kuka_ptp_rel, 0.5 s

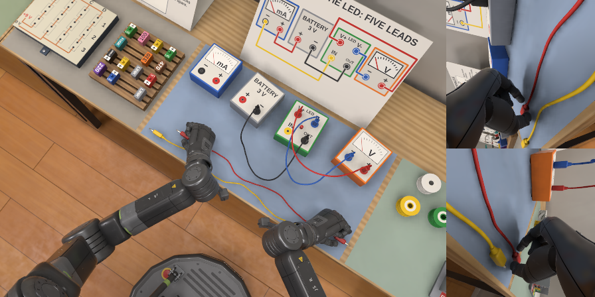R joints 47 13 -76 81 -8 -96 41, 514 -128 812, 9 -71 -70, 99 12 1, 10, tips 14 29 125, 15 64 126, 7 43 74, -10 40 66, -21 39 59. L joints 11 18 -20 99 -32 -83 11, 458 350 813, -8 70 -71, -99 -11 0, 9, tips 15 -30 124, 15 -64 125, 6 -43 74, -10 -40 66, -21 -39 59. Torso joints 340. Base. Camera 287 53 1873, 19 18 -96, 66 -75 -1

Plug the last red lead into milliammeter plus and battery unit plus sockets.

R: PTP_REL {A1 0.09, A2 0.33, A3 0.17, A4 0.99, A5 0.09, A6 -0.65, A7 -0.30}
R: GRIP(0.4)
R: SET_thumb({thumb_x -1.1, thumb_y 7.8, thumb_z -0.1})
R: SET_index({index_x 1.3, index_y -8.3, index_z 0.5})
L: PTP_REL {A1 -0.29, A2 0.10, A3 0.10, A4 0.98, A5 0.04, A6 -0.57, A7 -0.36}
L: GRIP(0.0)
L: SET_thumb({thumb_x -0.6, thumb_y -7.5, thumb_z 0.2})
L: SET_index({index_x 0.9, index_y 7.1, index_z 0.1})
